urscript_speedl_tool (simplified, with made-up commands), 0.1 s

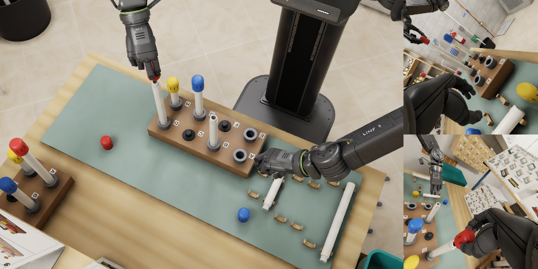R -137 815 598, 0 100 0, 23 0 -97, 23, tips 13 21 105, 20 57 106, 6 57 105, -8 36 47, -18 35 43. L 147 1040 428, -25 96 -11, 82 15 -55, 32, tips 13 -17 104, 20 -61 106, 5 -61 105, -8 -34 56, -18 -32 50. Base. Camera 1155, -2 89 46, 100 3 0

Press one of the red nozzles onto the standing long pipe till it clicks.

right: speedl(in_tool([0.000, 0.000, 0.000, 0.00, 0.00, 0.00]), a=5)
right: rq_move(229)
right: set_thumb([0.000, 0.000, 0.000])
right: set_index([0.000, 0.000, 0.000])
right: set_middle([0.000, 0.000, 0.000])
right: set_ring([0.000, 0.000, 0.000])
right: set_little([0.000, 0.000, 0.000])
left: speedl(in_tool([-0.023, 0.076, 0.036, -0.11, 0.65, -0.21]), a=5)
left: rq_move(155)
left: set_thumb([0.000, 0.000, 0.000])
left: set_index([0.000, 0.000, 0.000])
left: set_middle([0.000, 0.000, 0.000])
left: set_ring([0.000, 0.000, 0.000])
left: set_little([0.000, 0.000, 0.000])
set_base([0.000, 0.000, 0.00])
